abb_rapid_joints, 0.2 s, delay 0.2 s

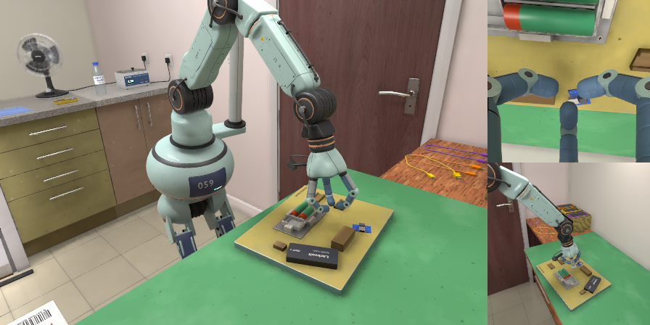R joints -9 30 98 -1 29 -74, 555 95 58, 25 5 -97, 10 99 8, 20, tips 0 -19 132, 15 9 131, -15 9 132. Torso joints 263. Camera 1038 -436 487, -79 47 -40, 53 85 -5
MoveAbsJ [-9.1,30.1,98.1,-1.4,28.7,-73.7], vmax, fine, tool0;
g_MoveTo 19.8;
Set_thumb [0.0,-19.2,132.3];
Set_index [15.2,8.8,131.5];
Set_middle [-14.7,8.5,131.6];
Set_torso [262.7];

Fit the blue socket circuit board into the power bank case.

MoveAbsJ [-11.2,43.1,73.5,-2.0,50.2,-108.1], vmax, fine, tool0;
g_MoveTo 20.9;
Set_thumb [0.0,-18.6,132.8];
Set_index [16.3,9.4,131.9];
Set_middle [-15.8,9.1,132.0];
